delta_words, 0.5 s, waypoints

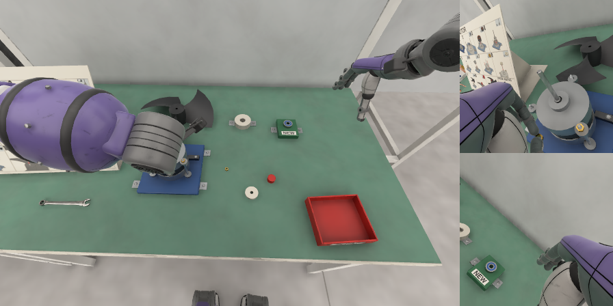R 301 326 392, 0 100 0, -15 0 99, 96, tips 15 -12 123, 21 106 124, 4 106 125, -13 107 122. L -163 410 238, 7 100 1, 81 -5 -59, 0, tips 18 -35 106, 19 -55 108, 6 -43 67, -10 -41 60. Base. Head 4 55. Camera 537, 0 82 57, 100 0 0

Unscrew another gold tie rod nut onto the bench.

R down 1 tipaway 0t500500500i500500500m500500500r500500500 L right 70 down 1 away 14 cw 41 open 1t500496498i501503498m500499499r500499499
